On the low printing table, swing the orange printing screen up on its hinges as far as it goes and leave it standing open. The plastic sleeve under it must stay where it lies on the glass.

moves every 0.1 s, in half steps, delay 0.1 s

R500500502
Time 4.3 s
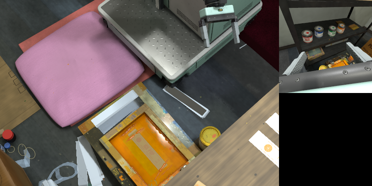C565 R547852450513541410410467471110e479768501

R492508504500498498500
R478522505500496496500
R458538507502494496500
R442548508502494494500
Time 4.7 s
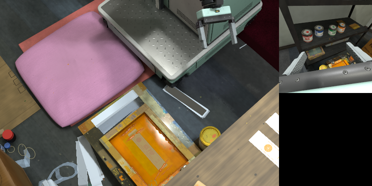C565 R543856451516542411410469469110e475769499

R430556512502492492500
R419562515502490492500
R411564515502490490500
R409564517502490490500
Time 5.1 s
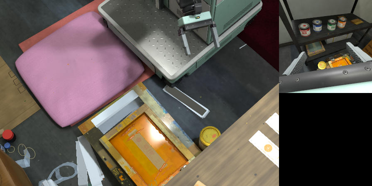C565 R527868453525542413411475463110e462776494

R409564517502490492500e421542481
R409562517502490492500e420542485
R409564517502490490500e416546489
R411564515502490490500
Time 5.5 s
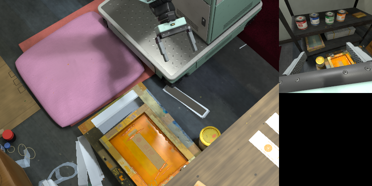C565 R511879456532542415412481457110e450783491

R411566515502488490500
R414566513502488490500
R418572511502488490500e420556509
R422576509502488490500
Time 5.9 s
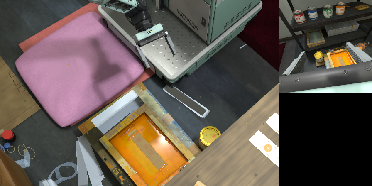C565 R492893459542541419415488450110e431794491

R426580505502488490500
R430584502502488490500e437566518
R444584498502490490500e455566514
R458578495502490492500e472564511
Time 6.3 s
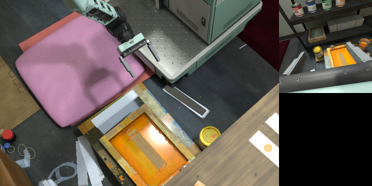C565 R477910459552539424419495442110e416808494

R472566495502492492500
R486548494502494494500
R492530496
R498512498500498500500
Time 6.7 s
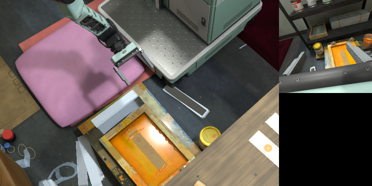C565 R472922458558537427422500438110e411820497

hold
hold
R500500502
R500502502e504498498
R500508502e504504498
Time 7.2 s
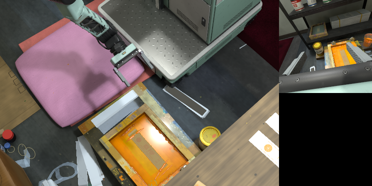C565 R472923458558537427422500438110e411821497

R502516502e504514498
R500528500e502524498
R500536500e502534498
R500546502e502542498
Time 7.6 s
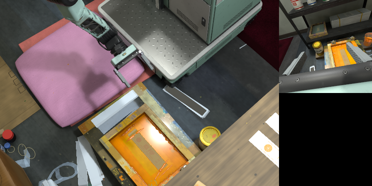C565 R472927458558537428422500438110e411824497

R500552502e502550498
R500562500e502560500
R500556500e502554500
R500544502e500540500
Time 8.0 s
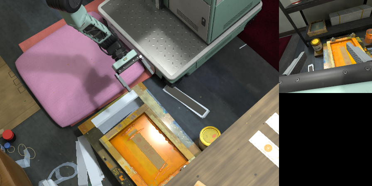C565 R472939458558537428422500438110e411838497

R500536502e502534498
R500540502e502538498
R500548502e502546498
R500550502e500548500
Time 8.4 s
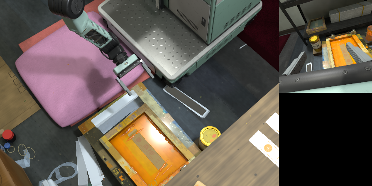C565 R472946458558537427422500438110e411844497

R500548500e500546500
R500544500e502542498
R500546502e502544498
R500546502e502544498
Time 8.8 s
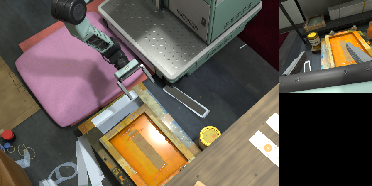C565 R472956458558537427422500438110e411854497

R500546500e500546500
R500548500e500546500
R500548500e502546498
R500546502e504544498
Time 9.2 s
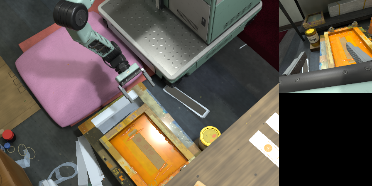C565 R472966458558537427422500438110e411864497

R500540502e502538498
R500538502e502536498
R500532500e500532498
R502526500e502524498
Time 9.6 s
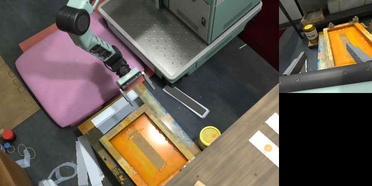C565 R472975458558537427422500438110e411872497

R500514500e500514500
hold
hold
hold
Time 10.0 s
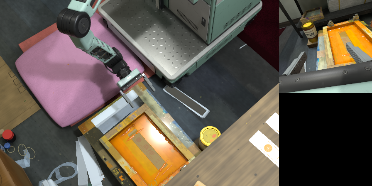C565 R472978458558537427422500438110e411876497

hold
R506520494500500500481
R515542484500500500462
R523562477
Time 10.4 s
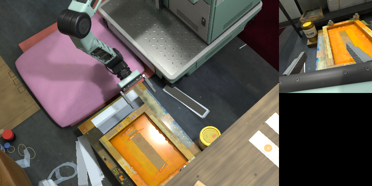C565 R474982456558537428422500438110e412880496

R525574473500500500460e536564493
R527580471500500500485
R527582471500500500492
R523572475
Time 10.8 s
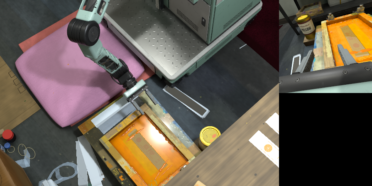C565 R478996451558537428422500437062e418891496

R517558481
R510540486
R506528492
R502516496
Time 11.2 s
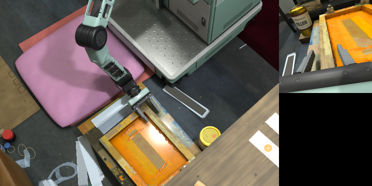C565 R482999447558537428422500437062e424904498

R502508500500500502497
R500500500500500502497
hold
R500500500500500500460
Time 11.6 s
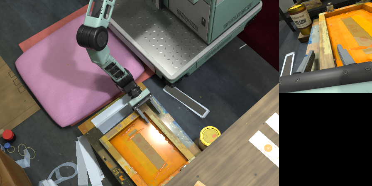C565 R482999447558538428422500437062e424905498

R500500500500500500460
R500500500500500500488
hold
hold
R500490500502500502500
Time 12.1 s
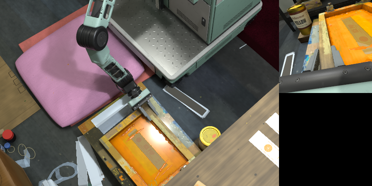C565 R482999447558538428422500437032e424905498

R502476500506500506500
R502458498512500510500e485436483
R504444496516500513500e476420485
R506426490519500517500e476402485
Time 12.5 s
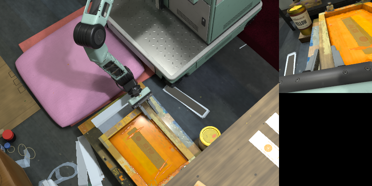C565 R482999446556546431422500437032e423897496

R510414486523500519500
R517406481525500521500
R521406475525500521500e545364482
R525408469525500521500e560368490
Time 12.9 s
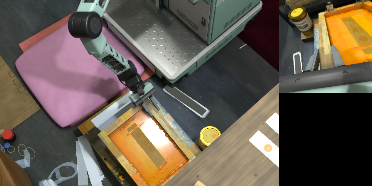C565 R485982443547567442422500437032e425865490

R527410465525500521500
R531412459527500523500
R533418457527500523500
R538422451525500521500
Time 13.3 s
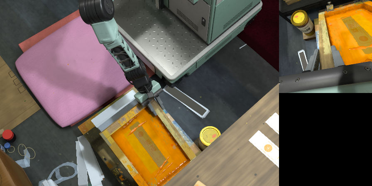C565 R490966437536582456422500437032e438844490

R542426447525500521500
R546428442525500521500
R548434440525500521500
R548442440525500521500
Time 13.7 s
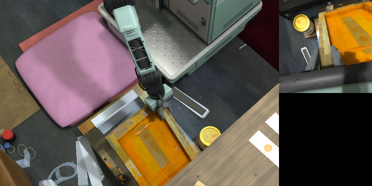C565 R499949425520595475422500437032e464831494

R546452444523500519500
R538464451520500515500
R531474461516500513500
R521486473510500508500
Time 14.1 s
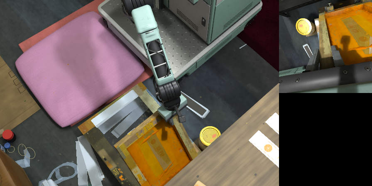C565 R507940416509599489422500437032e475837493

R515492482506500504500
hold
R502502496
hold
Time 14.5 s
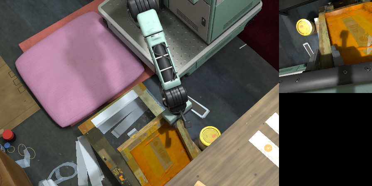C565 R509938413506600493422500437032e479845492

hold
R500500502500500500500
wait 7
R500500502500500500528
hold
hold
hold
hold
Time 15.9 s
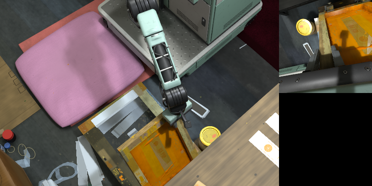C565 R509938413506600493422500437037e480845492

hold
R500496502500500500520
R504476500
R510452500498500498510
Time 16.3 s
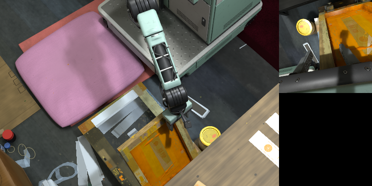C565 R509937413506600493422500437080e480844492

R518424509494502496500
R521410521488502492510
R523410535480502487500
R522424547475504481508e490382562
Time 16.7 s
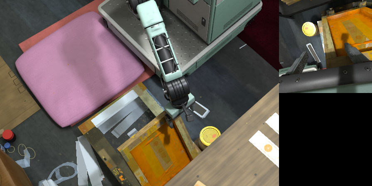C565 R513922415510599487422500438100e478827499

R520440559473504477500e496388570
R516456567471504479500e494404570
R511470576471504479500e484418565
R509480582473504479500e468434555
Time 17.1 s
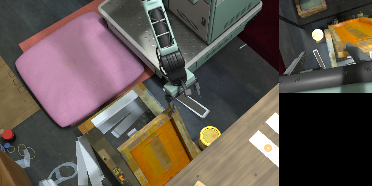C565 R516911425522593470420499440108e477809510

R503492590473506477500
R503500592473504479500
R499504580477504483500
R502504560482502487500
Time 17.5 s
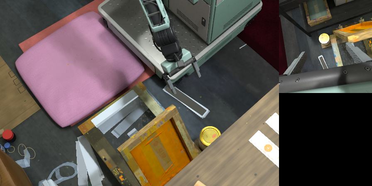C565 R518909445535579449418500443108e464796520

R501504532
hold
hold
hold
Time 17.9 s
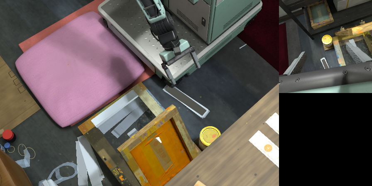C565 R518909451537574445417500444108e461796520

R500500502
hold
hold
hold
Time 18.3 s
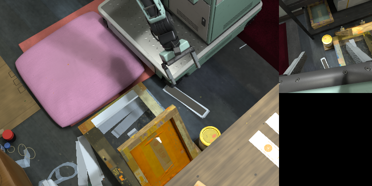C565 R518909451537575445417500444108e461796520

hold
hold
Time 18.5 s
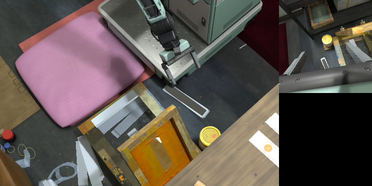C565 R518909451537575445417500444108e461796520

hold
hold
hold
hold
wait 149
done
